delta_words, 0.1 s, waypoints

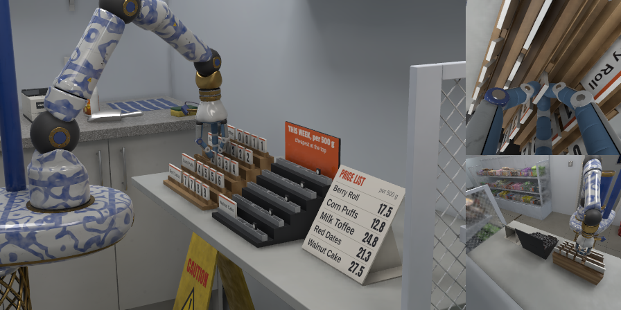R -60 459 1913, 5 100 3, 90 -6 44, 2, tips 0 -13 147, 6 4 147, -6 4 146. Base. Camera 571, -1 24 97, 100 2 0

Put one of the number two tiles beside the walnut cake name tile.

R up 15 tipaway 0 open 35t500530478i467480465m534480465 B500499500
